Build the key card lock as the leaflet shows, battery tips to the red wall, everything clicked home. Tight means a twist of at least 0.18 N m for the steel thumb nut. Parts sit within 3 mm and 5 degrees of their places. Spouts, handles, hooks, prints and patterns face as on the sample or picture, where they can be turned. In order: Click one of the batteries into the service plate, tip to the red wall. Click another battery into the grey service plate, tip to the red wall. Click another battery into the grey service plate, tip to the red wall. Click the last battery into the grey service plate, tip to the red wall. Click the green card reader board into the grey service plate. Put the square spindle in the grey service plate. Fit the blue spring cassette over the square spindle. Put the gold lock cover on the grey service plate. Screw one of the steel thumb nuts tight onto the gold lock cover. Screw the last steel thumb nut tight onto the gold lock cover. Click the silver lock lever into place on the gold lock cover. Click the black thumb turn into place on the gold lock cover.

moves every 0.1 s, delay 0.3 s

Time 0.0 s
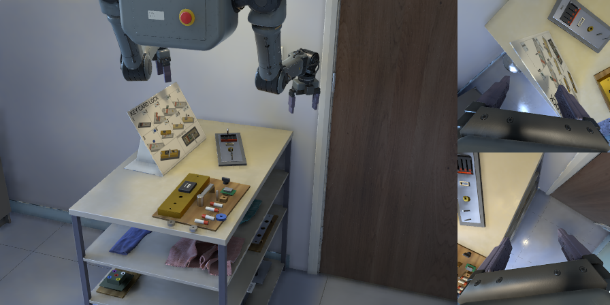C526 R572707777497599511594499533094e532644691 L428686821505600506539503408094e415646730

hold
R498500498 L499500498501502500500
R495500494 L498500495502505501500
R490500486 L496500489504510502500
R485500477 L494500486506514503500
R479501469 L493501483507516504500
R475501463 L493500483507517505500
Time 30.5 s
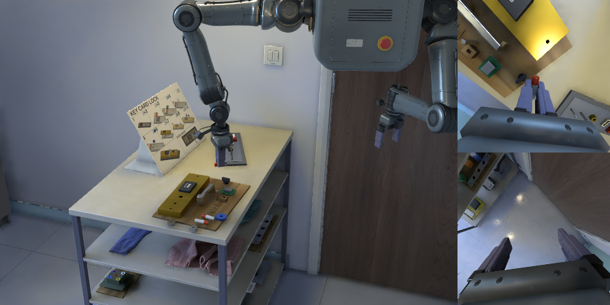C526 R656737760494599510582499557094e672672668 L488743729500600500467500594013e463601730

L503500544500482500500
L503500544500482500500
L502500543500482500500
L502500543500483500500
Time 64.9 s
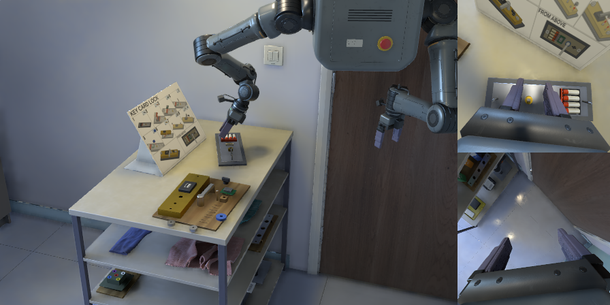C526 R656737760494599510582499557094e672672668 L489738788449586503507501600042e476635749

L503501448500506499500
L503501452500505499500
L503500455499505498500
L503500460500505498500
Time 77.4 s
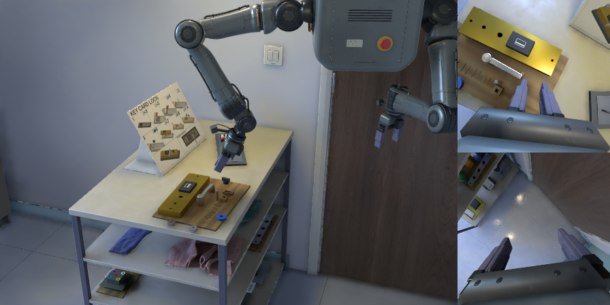C526 R656737760494599510582499557094e673673668 L485738708454589503507501600027e464616723

L499512482
L499510494
L500507499
L500503500
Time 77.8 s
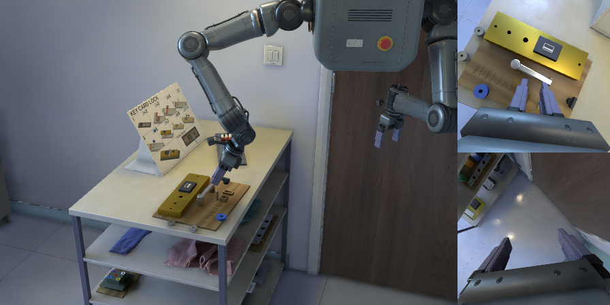C526 R656737760494599510582499557094e673672668 L483742690453588504510500599027e467627718

L500501500
hold
hold
hold
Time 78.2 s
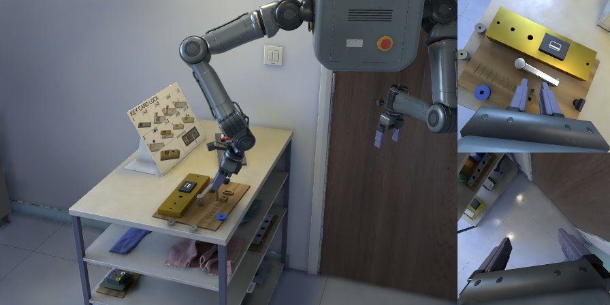C526 R656737760494599510582499557094e673672668 L483745688453588505510500600027e468629717

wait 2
L500503500
L500506500
L500510500500499500500
L500512500
L500510500
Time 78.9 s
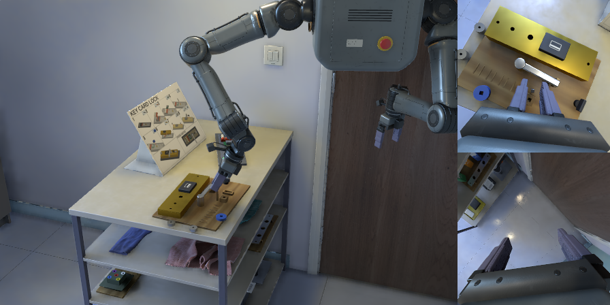C526 R656737760494599510582499557094e673672668 L483746688453588505510500600027e468630717

L500507500
L500504500
hold
L500500500
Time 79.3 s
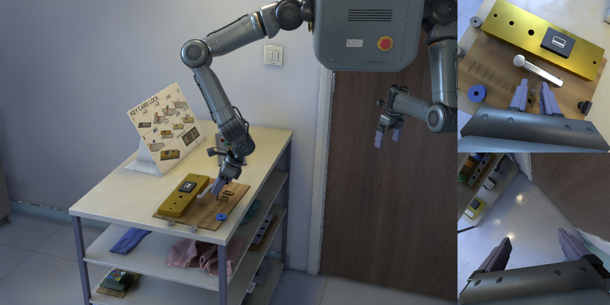C526 R656737760494599510582499557094e673672668 L483750688453588504509500600027e469632717

L500500500500500500473
hold
hold
hold
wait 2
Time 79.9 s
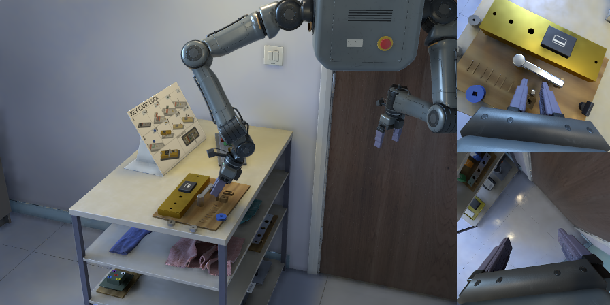C526 R656737760494599510582499557094e673672668 L483751688453588504509500600026e469633717

hold
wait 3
L500494500
L500487501
L500479504
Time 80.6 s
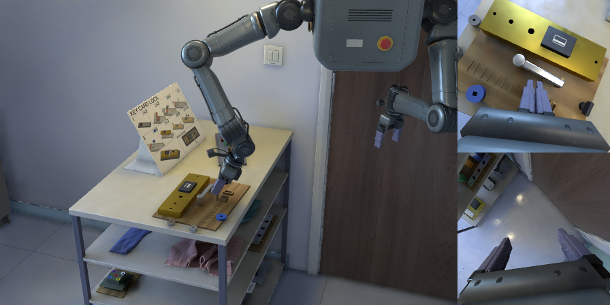C526 R656737760494599510582499557094e673672668 L483751688453588504509500600007e469633716

L501473511500499500500
L503475527
L504481542500498500500
L506488550
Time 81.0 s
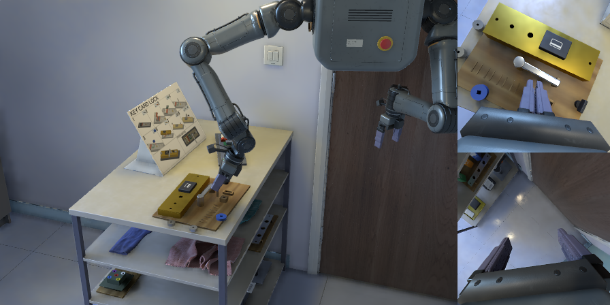C526 R656737760494599510582499557094e673672668 L483745689453588504509500600007e468629717

L507494550500498500500
L506498545500498500500
L505499540500498500500
L505500537
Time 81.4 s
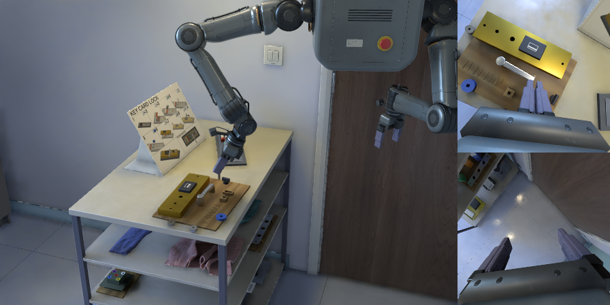C526 R656737760494599510582499557094e673672668 L485737705453588503506500600007e464617722

L504500537499498500500
L504500537
L504500541499498500500
L505500545500498500500
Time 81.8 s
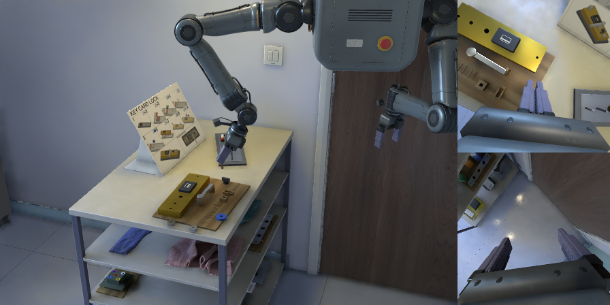C526 R656737760494599510582499557094e673672668 L488736724453588502504500600007e464612727

L505500549500498500500e511525519
L505500550499497501500e512527522
L506500552
L506501551499498501500
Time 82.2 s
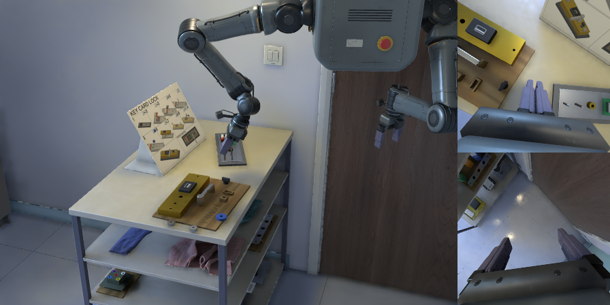C526 R656737760494599510582499557094e673672668 L490736743453588501501499600007e466619732

L506503550500498500500
L506504550500498500500
L506508545500498500500e517515527
L505513539e517512526
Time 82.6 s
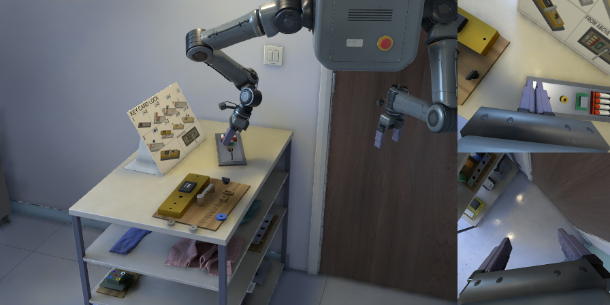C526 R656737760494599510582499557094e672672668 L493736766453588498497500600007e471631741

L503514527500499500500
L501513512
L500510503
L500506500
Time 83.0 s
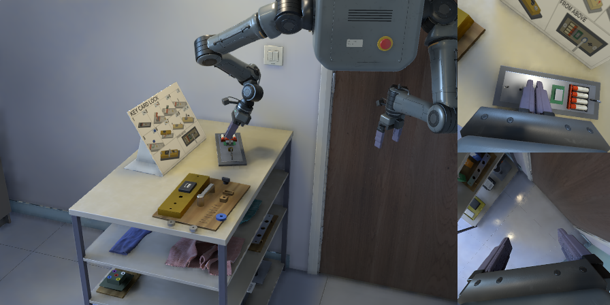C526 R656737761494599510582499557094e673673668 L495740786453588497494501600007e479638752

L500503500
hold
L500500499
hold
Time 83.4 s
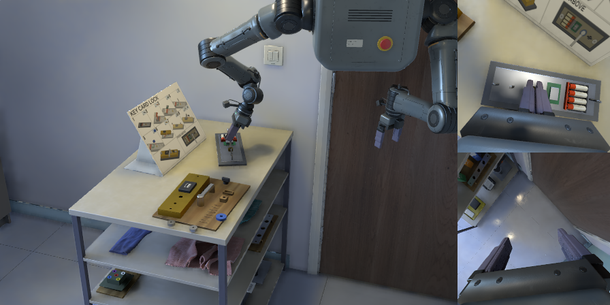C526 R656737760494599510582499557094e673673668 L496744789453588496493501600007e481641754

hold
hold
hold
hold
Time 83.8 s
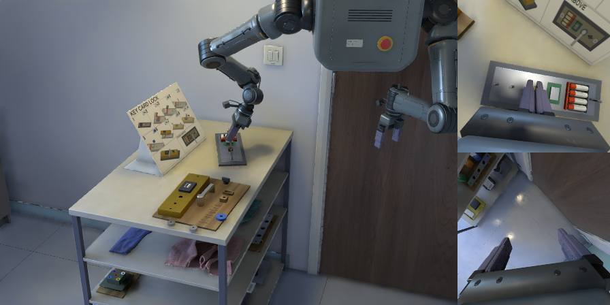C526 R656737760494599510582499557094e673673668 L496745789453588496493501600007e481640754

hold
L500501500
L500502500501500501500
L500504500
L500505500
L500505500
L500505500
L500505499
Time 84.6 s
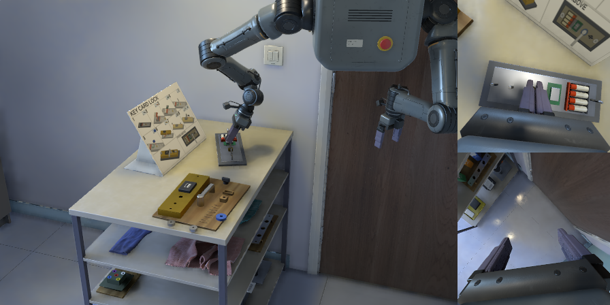C526 R656737760494599510582499557094e673673668 L496746789452588497493500600007e482641754

L500505499
L500505500
L500504500
L500503500
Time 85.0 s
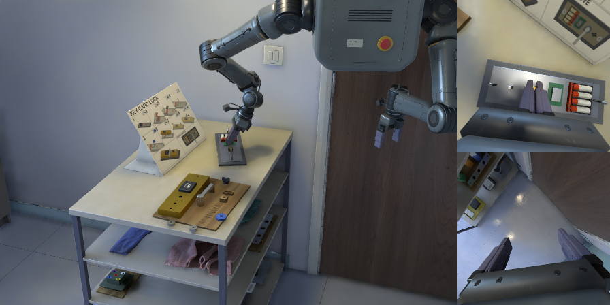C526 R656737760494599510582499557094e673673668 L496748789452588497493500600007e482642754

hold
hold
hold
L500501500
L500500500500500500510
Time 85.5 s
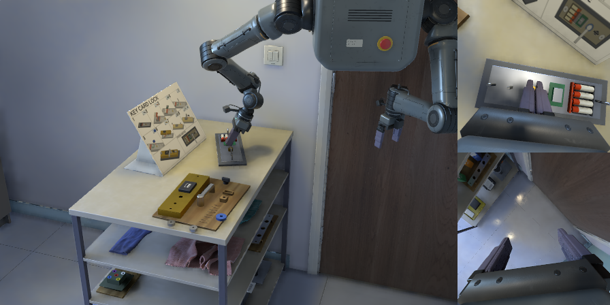C526 R656737760494599510582499557094e673672668 L496749789452588497493500600007e483643754

hold
hold
hold
hold
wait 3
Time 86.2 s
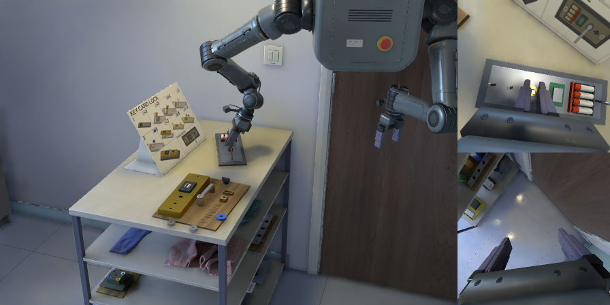C526 R656737760494599510582499557094e673673668 L496749789452588497494500600017e483643754

hold
hold
hold
hold
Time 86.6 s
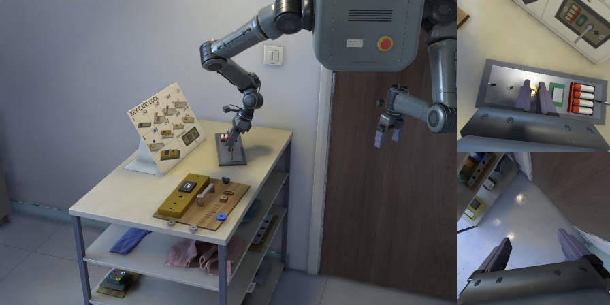C526 R656737760494599510582499557094e673673668 L496749789452588497494500600017e483643754

hold
L500494500
L500487498
L499481490500499500500
L499478478500497499540
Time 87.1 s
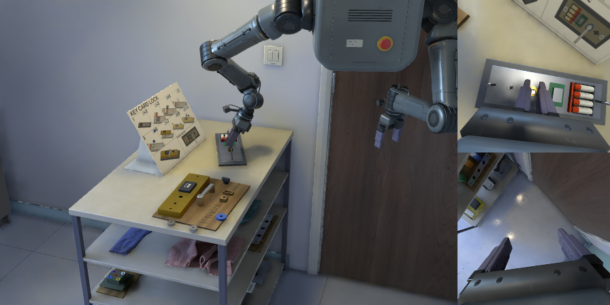C526 R656737760494599510582499557094e673673668 L496749789452588497493500600017e483643754

L498483463500495499500
L496490451500494500500
L497496445500493500500
L497499445500493499500
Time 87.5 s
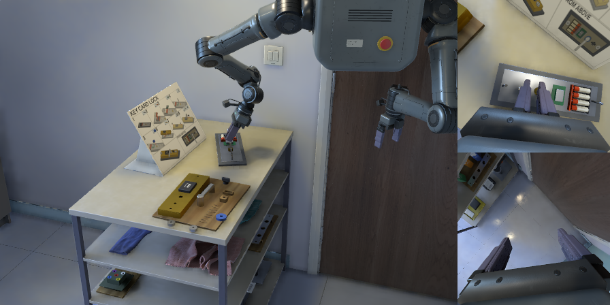C526 R656737761494599510582499557094e673673668 L495740782453588496490499600017e479638751

L497500446500493499500
L496500446499493500500
L497500445499493500500
L497500445500492500500
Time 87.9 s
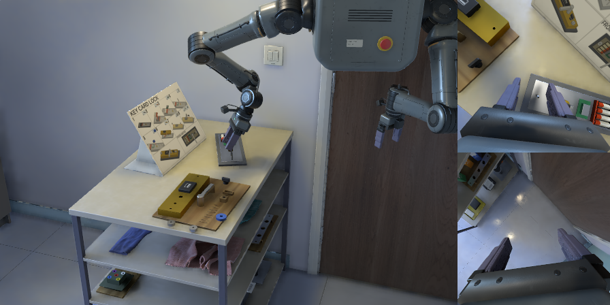C526 R656737760494599510582499557094e673673668 L494739759455589492480499598057e472632742

L497500446500492500500
L497500446499493500500
L497500446499493500500
L497500445500493500500
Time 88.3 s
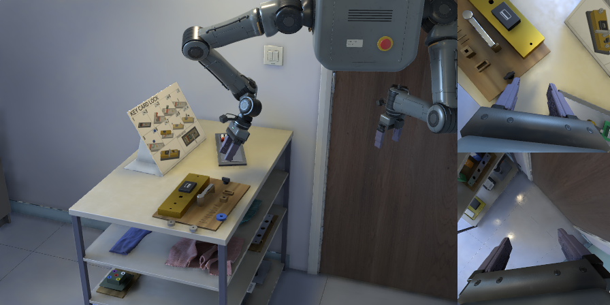C526 R656737760494599510582499557094e673673668 L492739731456588485468500595057e467624733

L497499446500493500500
L497499446500493500500
L497500447500493500500
L497500446500493500500
